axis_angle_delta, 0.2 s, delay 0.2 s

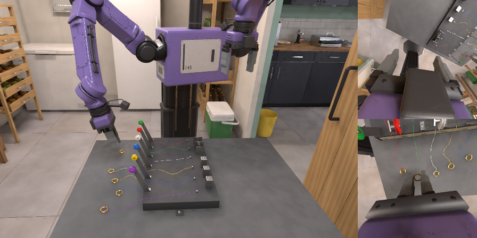R 353 -434 926, 9 26 -96, 97 -22 3, 21. L 423 -4 1181, 0 0 -100, 0 -100 0, 94. Base. Camera 1078 -482 1376, -83 33 -45, 36 93 2

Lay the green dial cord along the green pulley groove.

right position: 0.6 -0.9 7.5; rotation: 0.87 -0.49 -0.07 14.2; gripper: 1.6
left position: 0.1 0.0 -0.1
base: 0.0 0.0 0.0
